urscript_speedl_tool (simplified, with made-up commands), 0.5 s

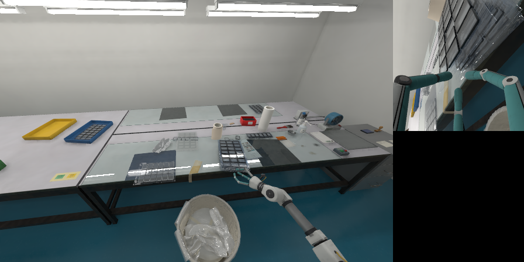R 310 842 648, -46 37 81, -2 90 -43, 28, tips 0 -20 200, 18 10 200, -18 10 200. Base. Head -45 35. Camera 943, 0 57 82, 100 0 0

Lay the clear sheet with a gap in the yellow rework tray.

speedl(in_tool([0.023, -0.018, 0.039, 0.00, 0.00, 0.00]), a=5)
rq_move(215)
set_thumb([0.000, 0.000, 0.000])
set_index([0.000, 0.000, 0.000])
set_middle([0.000, 0.000, 0.000])
set_base([0.000, 0.000, 0.000])
set_head([0.00, 0.00])
